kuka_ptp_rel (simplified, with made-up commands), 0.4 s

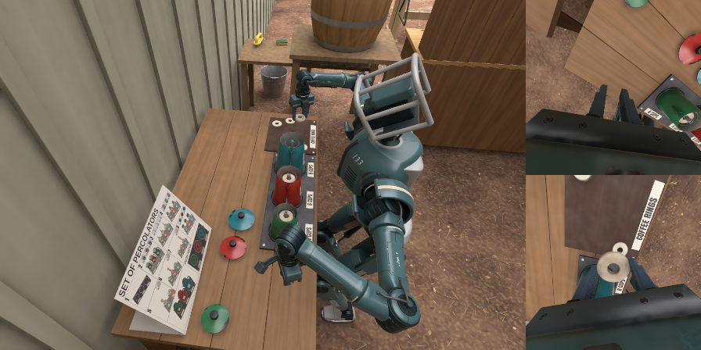R joints 109 94 -95 119 -85 103 -91, 319 -433 192, 0 -1 -100, -90 -45 0, 54. L joints 120 91 -101 116 -82 107 -132, 331 429 223, 1 0 -100, 36 -93 0, 24. Torso joints 368. Base. Camera 347 860 1103, 8 -69 -72, -99 -12 0

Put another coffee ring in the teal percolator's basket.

R: PTP_REL {A1 4.49, A2 -12.85, A3 -0.98, A4 5.27, A5 7.32, A6 -1.13, A7 18.67}
R: GRIP(50.2)
L: PTP_REL {A1 -0.10, A2 0.09, A3 -0.09, A4 0.09, A5 -0.11, A6 -0.17, A7 -0.02}
L: GRIP(24.1)
SET_torso({t1 1.2})
